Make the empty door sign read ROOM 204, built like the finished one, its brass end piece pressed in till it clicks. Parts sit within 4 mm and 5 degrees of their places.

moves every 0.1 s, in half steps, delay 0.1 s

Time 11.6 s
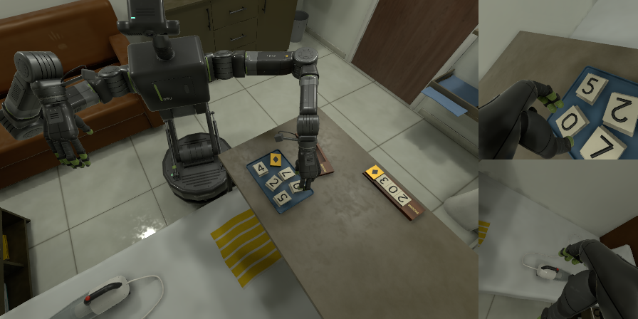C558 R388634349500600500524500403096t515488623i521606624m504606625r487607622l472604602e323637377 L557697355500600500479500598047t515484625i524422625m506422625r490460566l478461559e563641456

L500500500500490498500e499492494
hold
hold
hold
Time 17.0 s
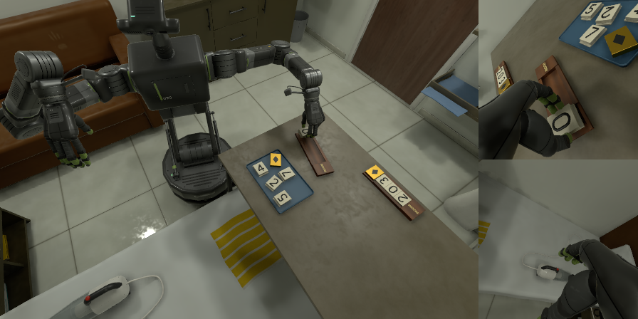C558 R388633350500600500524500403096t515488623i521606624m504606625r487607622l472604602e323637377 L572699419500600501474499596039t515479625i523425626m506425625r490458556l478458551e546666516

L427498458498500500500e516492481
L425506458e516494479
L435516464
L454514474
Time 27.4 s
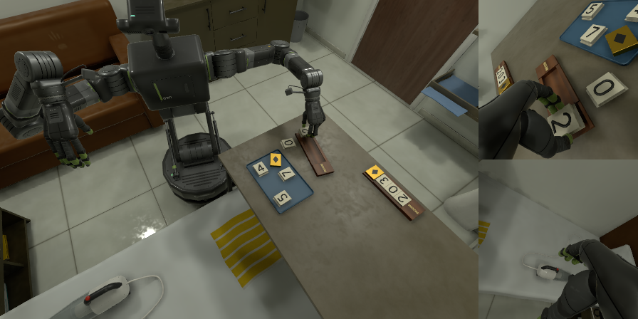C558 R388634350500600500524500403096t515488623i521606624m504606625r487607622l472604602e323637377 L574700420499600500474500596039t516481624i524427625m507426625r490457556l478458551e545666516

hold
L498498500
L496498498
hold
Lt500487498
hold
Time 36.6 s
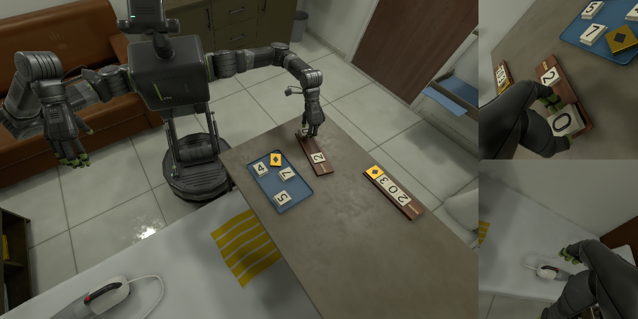C558 R388634350500600500524500403096t515488623i521606624m504606625r487607622l472604602e323637377 L573701420499600501473499596039t514481624i524427625m507426625r490457556l478458551e545669515

L498516496
L498514498
L500512500498498500500
L500506500
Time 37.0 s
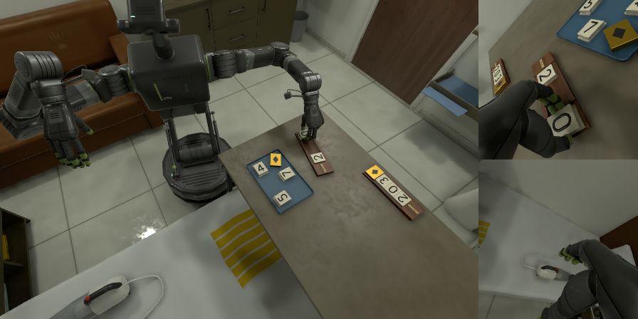C558 R388634350500600500524500403096t515488623i521606624m504606625r487607622l472604602e323637377 L573704419499600500473499596039t514481624i524427625m507426625r490457556l478458551e545669516

L498504500500500500500
L498500500
Lt502486498
hold
hold
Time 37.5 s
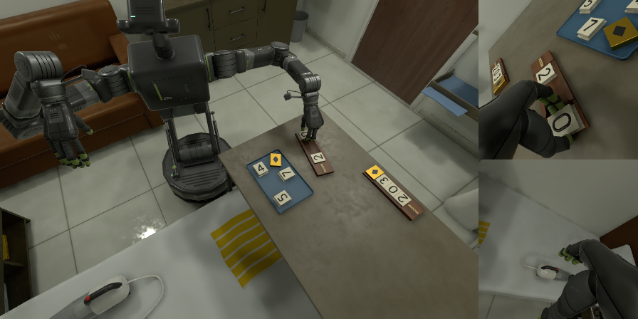C558 R388634350500600500524500403096t515488623i521606624m504606625r487607622l472604602e323637377 L573705419499600500473500596039t514481625i524427625m507426625r490457556l478458551e545669516

L498498502t501493499i499503499m500503499
L498496504496500498500t499500500i500501500m500501500e492512505
L497490506484500495500t500501500i500499500m500499500e474528520
L498484504471500491500t500501500i500498500m500498500e457542532
L498484500463500489500t500502500i500498500m500498500e449546536
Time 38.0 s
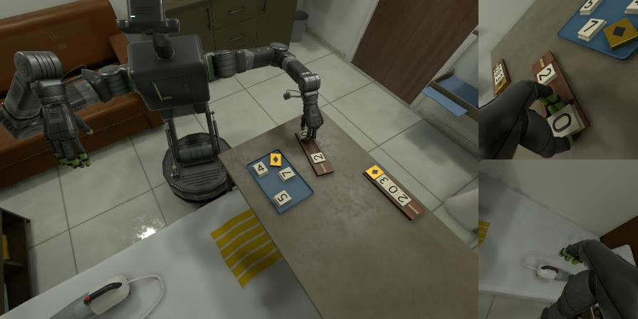C558 R388634349500600500524500403096t515488623i521606624m504606625r487607622l472604602e323637377 L573705420501600496473504596042t514483625i524426625m507426625r490457556l478458551e543671517

L501486490463500489500t500503500i500497500m500497500e456544524
L506492474477500492500r500501502l500501501e486526501
L512496459490500497500r500502503e518504481
L515498445l500501501e541486463
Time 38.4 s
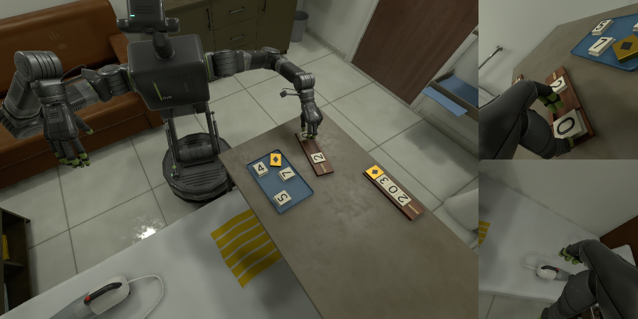C558 R388634350500600500524500403096t515488623i521606624m504606625r487607622l472604602e323637377 L574702417508596474474527593048t514485625i524422625m507422625r490458556l478459551e535679522

L515500439r500500502l501500501e546482458
L515498441l501500502e544478458
L512498449r500500502e537478461
L510496459e529482468
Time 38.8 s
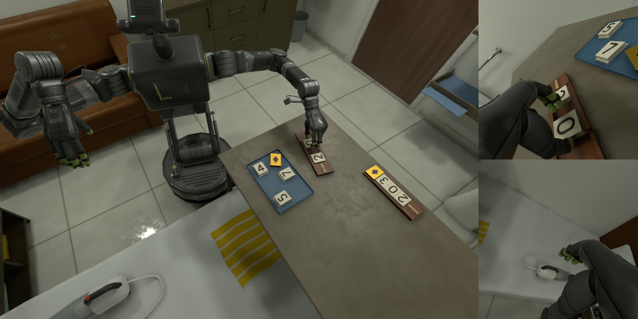C558 R388634350500600500524500403096t515488623i521606624m504606625r487607622l472604602e323637377 L577703406507596474474527593049t514486625i524422625m507422625r490459559l478459553e544676514

L509496469r500500502l500500502e520488476
L506496478r500500501
L503496486l500501501
L499482494
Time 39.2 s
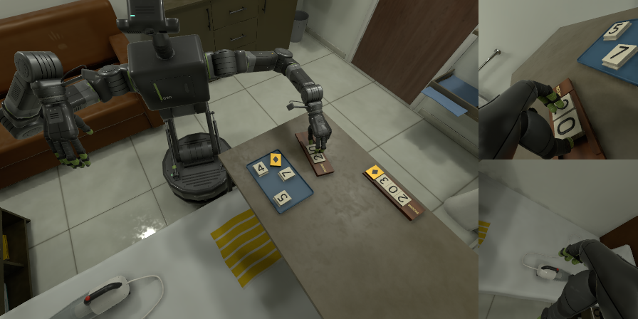C558 R388634350500600500524500403096t515488623i521606624m504606625r487607622l472604602e323637377 L579702399507596474474527593049t514486625i524422625m507422625r490459561l478459555e549672508

L494466499500502500500
L480456496502512500500t501499500r500500501l501500501
L461458487504526500500r500500502l501500502
L432470472508544501500l501501502e523478470
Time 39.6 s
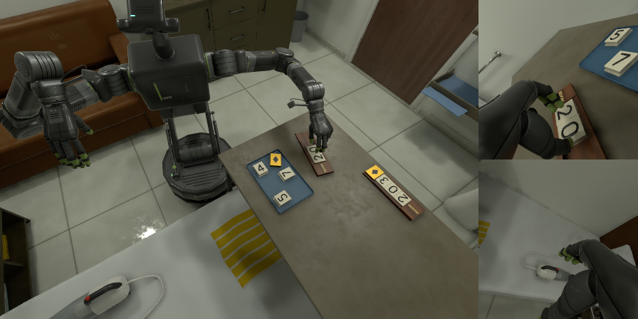C558 R388634350500600500524500403096t515488623i521606624m504606625r487607622l472604602e323637377 L577696397506596474478527594049t515486625i524422625m507422625r490459562l478460556e551669506

L407484462512560501500r500500502l500500502e530472458
L393492457514568499500r500500502l500500502
L387496454516572497500
L387498454516574495500r500501501
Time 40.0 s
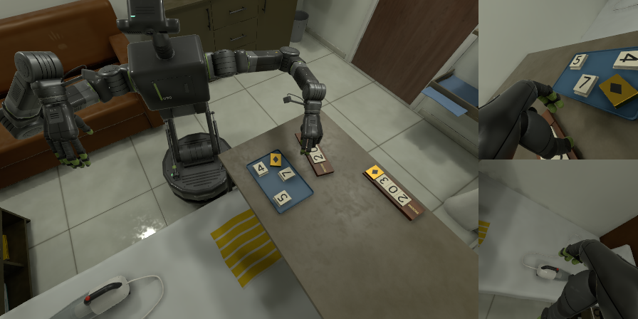C558 R388634350500600500524500403096t515488623i521606624m504606625r487607622l472604602e323637377 L562694391498598480512520597048t515485625i524422625m507422625r490459565l478461558e556664499

L385498454514574495500r500501501
L383498454513572493500
L385500456511572493500
L399508461509564493500l500500501e506438386
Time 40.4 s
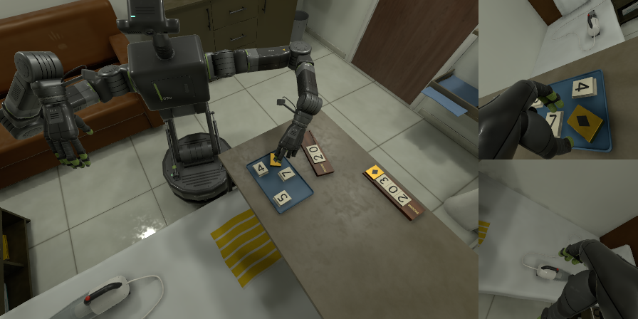C558 R388634349500600500524500403096t515488623i521606624m504606625r487607622l472604602e323637377 L537694381496600494563507577048t515485625i524422625m507422625r490460566l479461559e563644475

L414514469507554493500e499458398
L438516479504538494500
L459510486502524496500
L480506494
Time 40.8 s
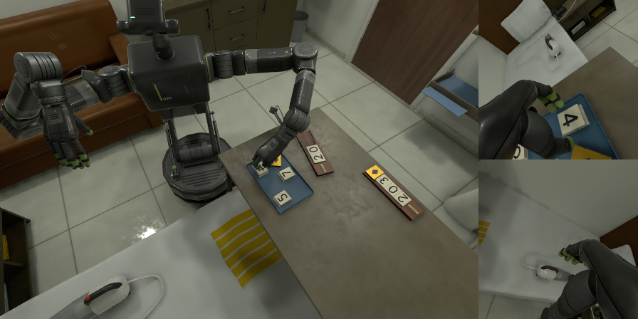C558 R388634349500600500524500403096t515488623i521606624m504606625r487607622l472604602e323637377 L522696376499600500585501553048t515485625i524422625m507422625r490460566l478461560e563638461

L492500499500504500500
hold
hold
hold
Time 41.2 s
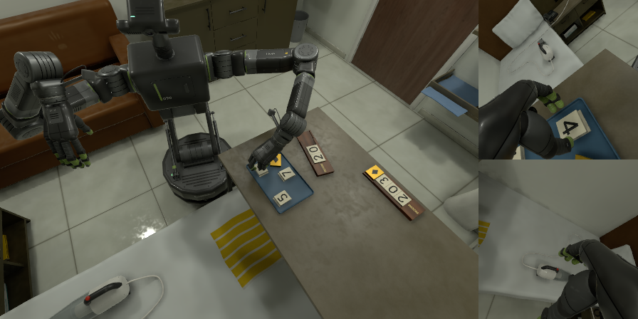C558 R388634349500600500524500403096t515488623i521606624m504606625r487607622l472604602e323637377 L520697375500600500587500549048t515485625i524422625m507422625r490460566l478461560e562637457

hold
L500498502
L502498502
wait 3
L500506502
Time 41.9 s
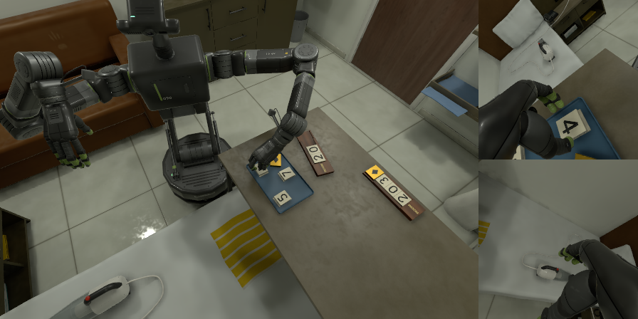C558 R388634349500600500524500403096t515488623i521606624m504606625r487607622l472604602e323637377 L520697375500600500587500549048t515485625i524422625m507422625r490460566l478461560e562637458

L500514502
L502520502
L502520500
L500520500
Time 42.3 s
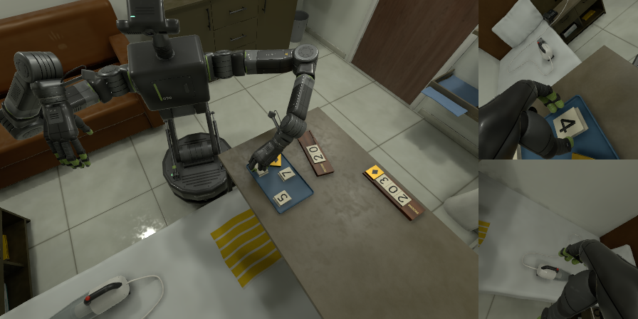C558 R388634349500600500524500403096t515488623i521606624m504606625r487607622l472604602e323637377 L520701375500600500587500549048t515485625i524422625m507422625r490460566l478461560e562638457

L498520502
L498516502
L500510502
hold
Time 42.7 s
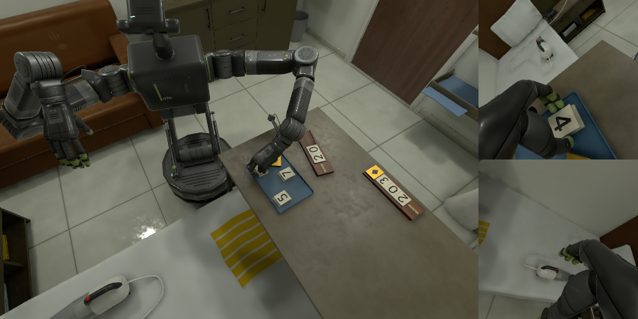C558 R388634349500600500524500403096t515488623i521606624m504606625r487607622l472604602e323637377 L520705375500600500587500549048t515485625i524422625m507422625r490460566l478461560e562639457

hold
hold
Lt500494500i500505500m500505500
hold
L498498502t500495500i500505500m500505500
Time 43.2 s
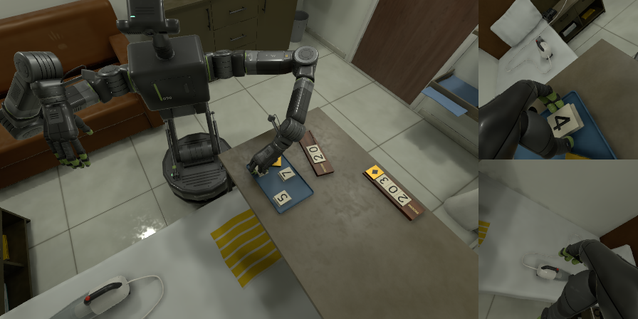C558 R388634349500600500524500403096t515488623i521606624m504606625r487607622l472604602e323637377 L520705375500600500587500549046t515484625i524423625m507423625r490460566l478461560e562639456

Lt500498500i499501500m500501500
Lt501492498i499503499m499502499r500500499l501500499
Lt501487497i499505499m499504498r500500497l501500497
L500490500t501486497i500506499m500506498
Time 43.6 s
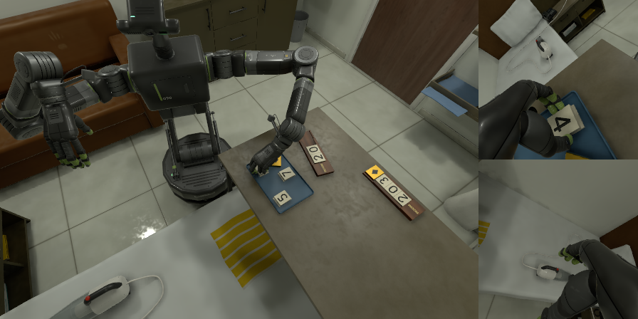C558 R388634349500600500524500403096t515488623i521606624m504606625r487607622l472604602e323637377 L520705375500600500587500549040t515480624i524425625m506425625r490460565l479461559e562639457

L500474500i500507499r500500497l501500497
L507458509498494500500m500507499r500500497
L522456524500484500500r500500497l501500498
L546458544500466500500i499507499r500500497l500500498
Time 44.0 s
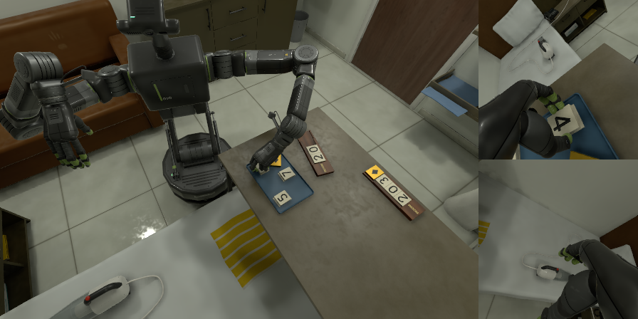C558 R388634349500600500524500403096t515488623i521606624m504606625r487607622l472604602e323637377 L521700376500600500586500551039t515480624i524426625m507426625r490460561l479461556e562639458

L571462562500448500500
L590472578500434500500t500488498r500499497l500500498
L599482585500428500500
L597492587502428500500
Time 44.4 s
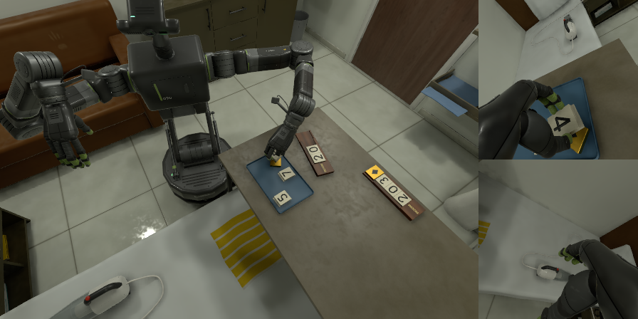C558 R388634350500600500524500403096t515488623i521606624m504606625r487607622l472604602e323637377 L536694388500600499561501579039t515480624i524426625m506426625r490460558l479461553e563647479

L597494585502428498500r500499499l500499499e459580607
L599502585502428498500
L599514585500428500500
L591524582502432500500r499499499l500499499
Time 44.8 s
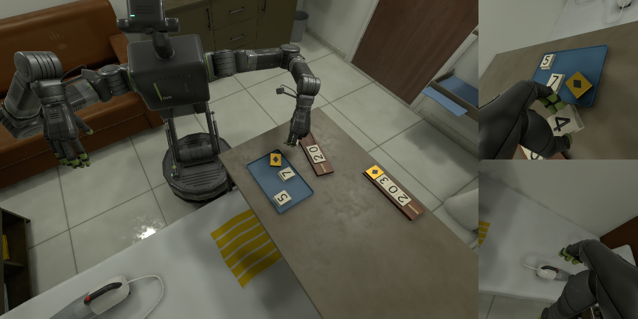C558 R388634350500600500524500403096t515488623i521606624m504606625r487607622l472604602e323637377 L556694405500600499516501599039t515480624i524426625m506426625r490459557l478460552e555663501

L580524571502440498500e457534557
L562520553502454498500e469524537
L543516536502468498500r500498499e480516522
L524510522502482498500
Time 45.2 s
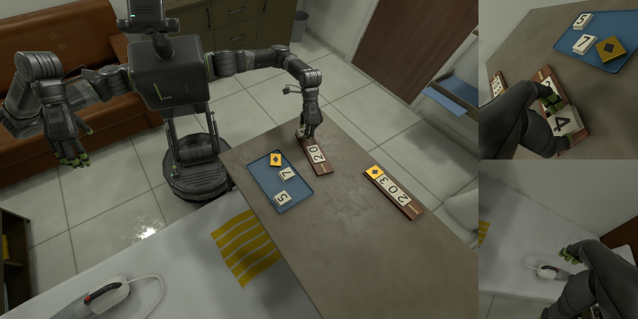C558 R388634350500600500524500403096t515488623i521606624m504606625r487607622l472604602e323637377 L571698418499600499478501598039t515480624i524426625m506426625r490458556l478459551e546670513

L509502509
hold
L498498500500500500500
L498498500
hold
L498504498
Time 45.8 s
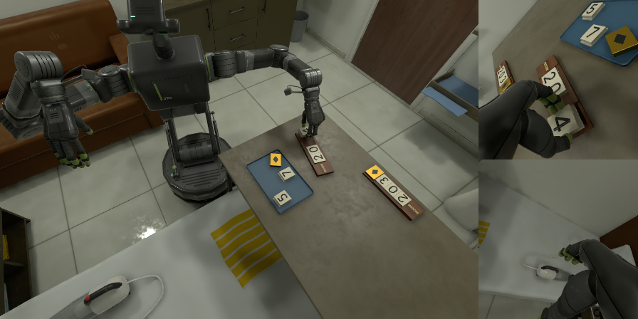C558 R388634350500600500524500403096t515488623i521606624m504606625r487607622l472604602e323637377 L573700420500600500473500596039t515480624i524426625m506426625r490457556l478459551e545671515

L498512496
L498518496
L498516498
L498514500
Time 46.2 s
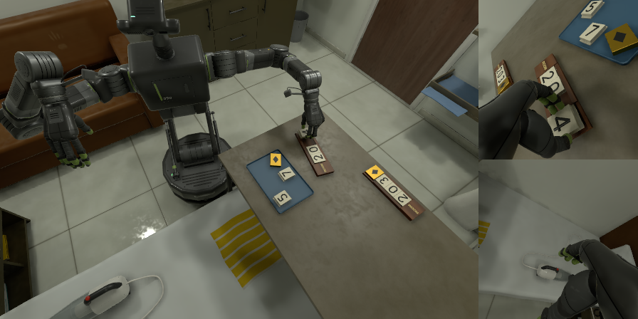C558 R388634350500600500524500403096t515488623i521606624m504606625r487607622l472604602e323637377 L573702420500600500473500596039t515480624i524426625m506426625r490457556l478459551e545671515

L498510500
L498508500
L498506500
hold
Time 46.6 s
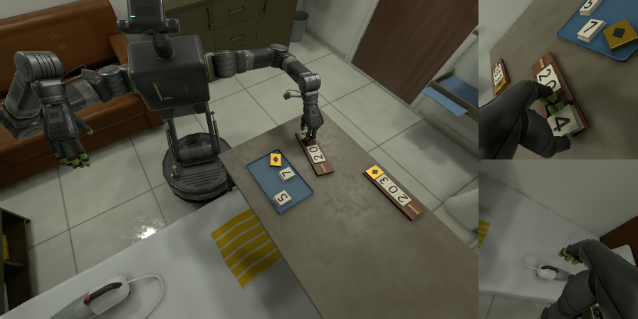C558 R388634350500600500524500403096t515488623i521606624m504606625r487607622l472604602e323637377 L573705419500600500473500596039t515480624i524426625m506426625r490457556l478459551e544671516

hold
L498498502t501490498i499505499m500505498
L498498504498500498500t500497500i500502500m500502500
L499492506486500495500t500501500i500499500m500499500e476524518
L499486506471500491500t500501500i500498500m500498500e458544527
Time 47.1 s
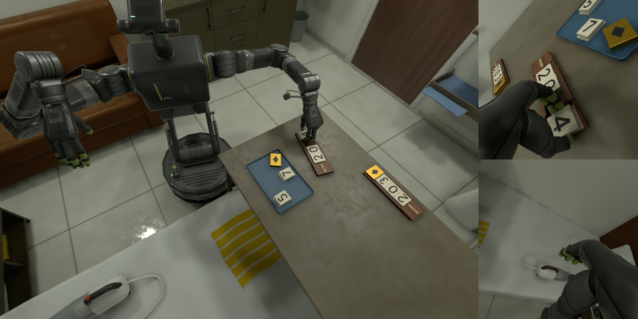C558 R388634350500600500524500403096t515488623i521606624m504606625r487607622l472604602e323637377 L573705420501600499473501596041t515482624i524426625m507426625r490457556l478459551e543673517

L500484502463500491500t500501500i500498500m500498500e447552532
L502486496463500489500t500502500i500498500m500498500e452548524
L506490480475500492500i500498500m500497500r500502502l500501502e480528504
L509498471t500502500m500498500r500502504l500500502e509506487
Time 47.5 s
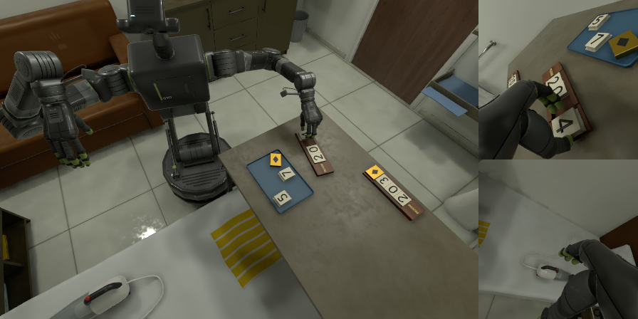C558 R388633350500600500524500403096t515488623i521606624m504606625r487607622l472604602e323637377 L574702419506597478473523594044t515483624i524424625m507423625r490457556l478459551e535680521

L509498461r500501502l500500502e528490476
L509498463r500500502e528492474
L507498468l500500501
L506498474
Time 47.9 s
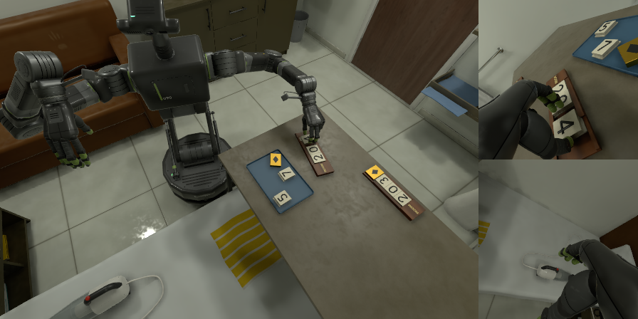C558 R388634350500600500524500403096t515488623i521606624m504606625r487607622l472604602e323637377 L575702412508596473474528592048t515485624i524422625m507422625r490458559l478459553e538680518

L504498482l501501501
L501494488
L500482498
L496466500500498500500
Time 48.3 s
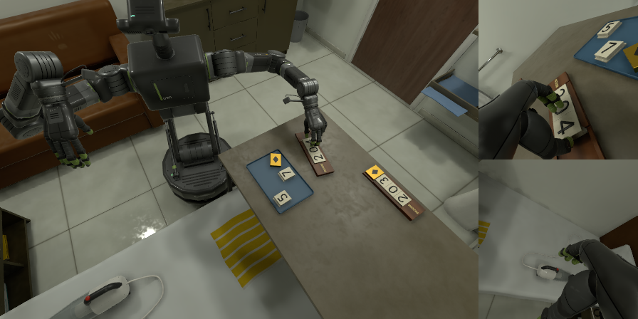C558 R388634350500600500524500403096t515488623i521606624m504606625r487607622l472604602e323637377 L576702408508596474474528592048t515485624i524422625m507422625r490458560l478460555e541679515

L480462494504488502500r500500502l500500501
L463466481508472503500l501501502e520488482
L443480467512454505500r500500502l501501503e533488461
L429488456512440505500r500500502e554468436
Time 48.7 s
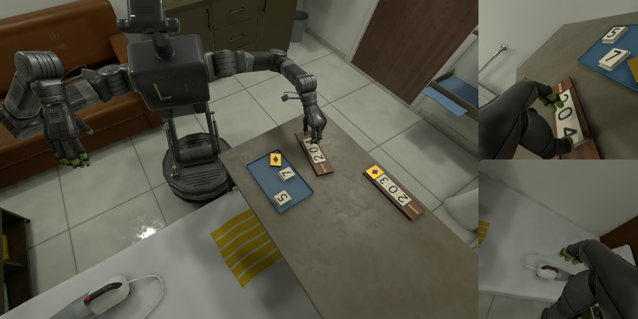C558 R388633350500600500524500403096t515488623i521606624m504606625r487607622l472604602e323637377 L573696407509597477466525591048t515485624i524422625m507422625r490459561l478460556e544676513

L424494453511436507500r500500502l500500502e570436414
L426494454509436509500r500500502l500500502
L429496458509436511500r500500502
L431496458509436511500
